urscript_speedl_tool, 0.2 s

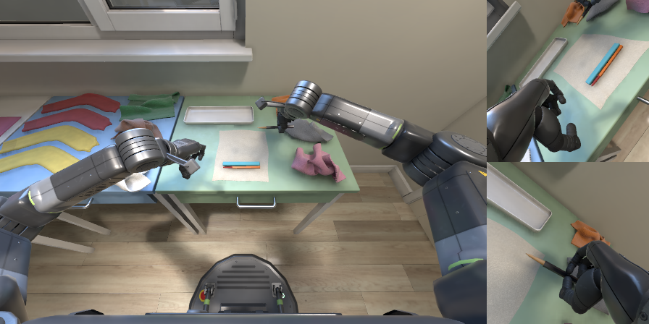R 137 454 476, 0 100 0, 4 0 100, 0, tips 17 35 106, 19 55 108, 6 45 64, -10 42 58, -22 41 52. L -153 463 308, 0 100 0, -37 0 -93, 24, tips 17 -20 106, 17 -75 108, 6 -43 74, -10 -40 66, -22 -39 60. Base. Head 0 48. Camera 1291, 0 82 58, 100 0 0

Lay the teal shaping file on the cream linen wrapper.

speedl(in_tool([0.024, -0.021, 0.007, 0.05, 0.00, 0.00]), a=5) # right
rq_move(255) # right
set_thumb([0.000, 0.000, 0.000]) # right
set_index([0.000, 0.000, 0.000]) # right
set_middle([0.000, 0.000, 0.000]) # right
set_ring([0.000, 0.000, 0.000]) # right
set_little([0.000, 0.000, 0.000]) # right
speedl(in_tool([0.000, 0.000, 0.000, 0.00, 0.00, 0.00]), a=5) # left
rq_move(191) # left
set_thumb([0.000, 0.000, 0.000]) # left
set_index([0.000, 0.000, 0.000]) # left
set_middle([0.000, 0.000, 0.000]) # left
set_ring([0.000, 0.000, 0.000]) # left
set_little([0.000, 0.000, 0.000]) # left
set_base([0.000, 0.000, 0.00])
set_head([0.00, 0.00])
